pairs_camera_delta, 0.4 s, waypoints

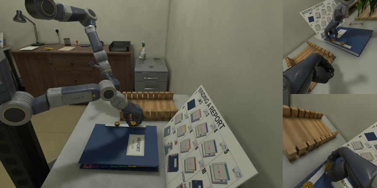R -38 140 789, -1 88 48, 92 -17 34, 17, tips 15 30 124, 24 62 125, 6 62 125, -9 41 57, -21 40 52. L -184 19 932, -21 94 27, -87 -30 40, 0, tips 15 -42 124, 22 -51 126, 4 -49 125, -12 -51 122, -28 -53 109. Base. Camera 561, 1 -88 -48

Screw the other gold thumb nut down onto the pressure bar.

R: position x=+0 y=+0 z=+1 rotation rx=-0.7 ry=+38.4 rz=+20.8 grip=-15 thumb thumb_x=+3 thumb_y=+18 thumb_z=-6 index index_x=-2 index_y=-9 index_z=-3 middle middle_x=+0 middle_y=-9 middle_z=-4 ring ring_x=-1 ring_y=+1 ring_z=-1 little little_x=+0 little_y=+0 little_z=+0 | L: position x=+0 y=+0 z=+0 rotation rx=+0.1 ry=+0.0 rz=+0.0 grip=+1 thumb thumb_x=+1 thumb_y=-3 thumb_z=+0 index index_x=+0 index_y=+2 index_z=-1 middle middle_x=+0 middle_y=+0 middle_z=+0 little little_x=+0 little_y=+0 little_z=+0 | base forward=+0 left=+0 turn_left=+0.0
